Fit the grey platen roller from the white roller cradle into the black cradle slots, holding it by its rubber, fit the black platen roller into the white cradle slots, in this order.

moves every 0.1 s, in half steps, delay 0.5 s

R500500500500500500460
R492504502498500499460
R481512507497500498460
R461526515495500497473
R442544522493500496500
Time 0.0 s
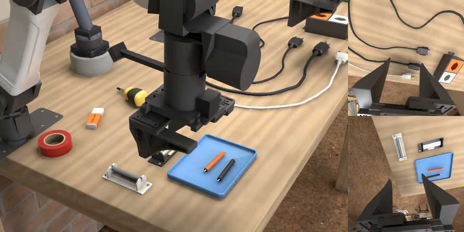C533 R492613403497600502553500585075 L571616528498600500554501584075

R432558527492500495500
R435564526492498495500
R451558520493498496500
R468546512
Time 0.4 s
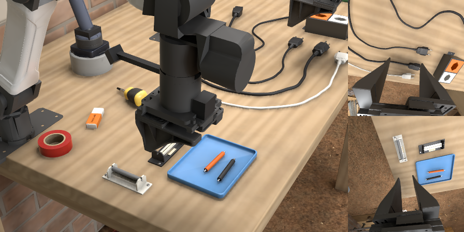C533 R490615404498600501553500585022 L571616528498600500554501584075

R486532507
R496524507500498500500
R499516504500496500500
hold
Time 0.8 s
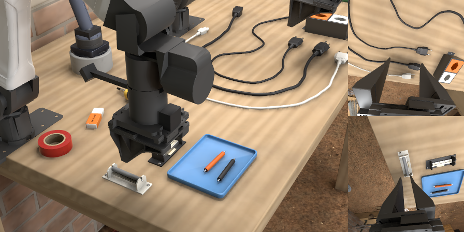C533 R478626409501600496553502585022 L571616528498600500554501584075

hold
hold
R498504503
hold
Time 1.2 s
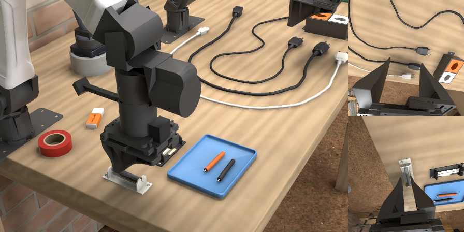C533 R476632411502600496552502585022 L571616528498600500554501584075

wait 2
R505508503
R510514507
R510518507
R507516504
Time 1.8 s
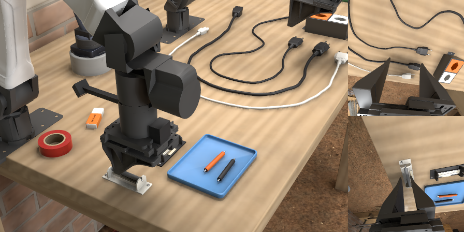C533 R476632411502600496552503586022 L571616528498600500554501584075

R502512501
hold
hold
hold
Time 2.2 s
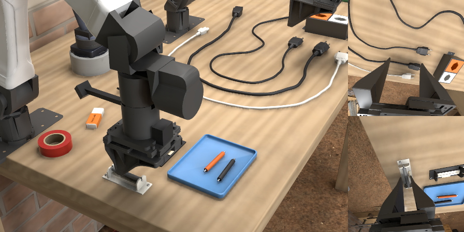C533 R477634412502600496551503586022 L571616528498600500554501584075

R499504502499500502478
hold
hold
hold
hold
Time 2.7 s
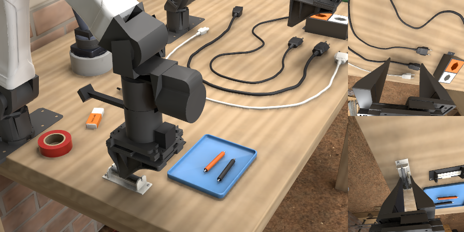C533 R478635412502600496551503586022 L571616528498600500554501584075

hold
R502488504
R505472503501502498500
R510464507501512496500
R514464512499524494500
R517468514499536494500
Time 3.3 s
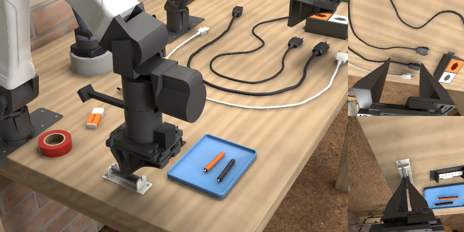C533 R478635411501600495551504586006 L571616528498600500554501584075

R518474517500540493500
R518482517500542493500
R518486517499542494500
R517490518499542497500
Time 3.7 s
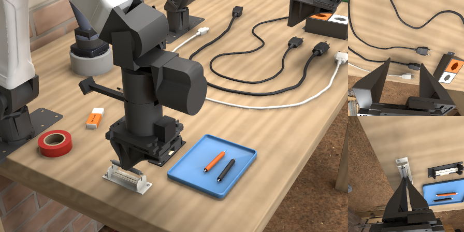C533 R478631412502600495555503583006 L571616528498600500554501584075

R515492522499542497500
R514492519499544497500
R515492517499544497500
R514494519499544497500
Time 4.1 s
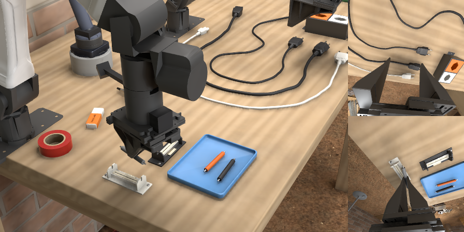C533 R481627415503600494575501566006 L571616528498600500554501584075

R513494520498542496500
R513494520497542498500
R513496520498542499500
R514498519498542499500
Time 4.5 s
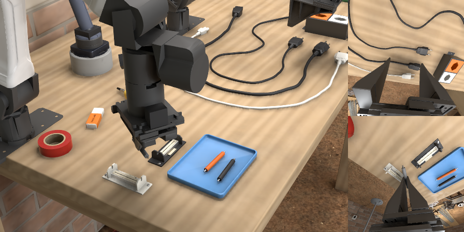C533 R484626418503600493591500542006 L571616528498600500554501584075

R512498518498544499500
R512498518497544498500
R511500519497544498500
R510500518499542497500
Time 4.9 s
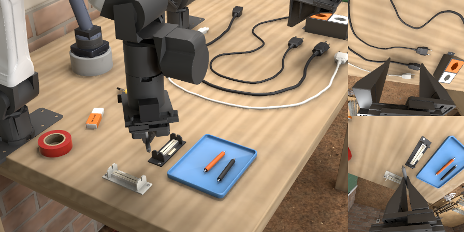C533 R487625422503600491599499515006 L571616528498600500554501584075

R511502517499542497500
R513510516498542499500
R515516517498542499500
R513520513500534500500
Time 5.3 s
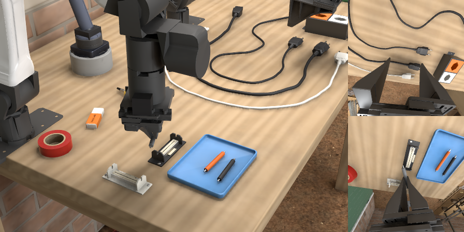C533 R490625425501599490599498486006 L571616528498600500554501584075

R508520510500524500500
R504520508
R502516508499502502500
hold
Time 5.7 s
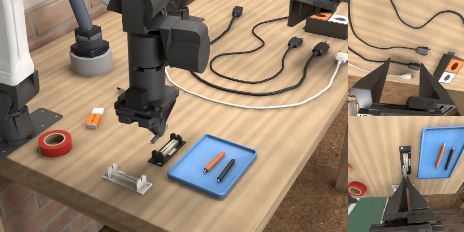C533 R492626428500599489592496460006 L571616528498600500554501584075

hold
R499504502
hold
hold
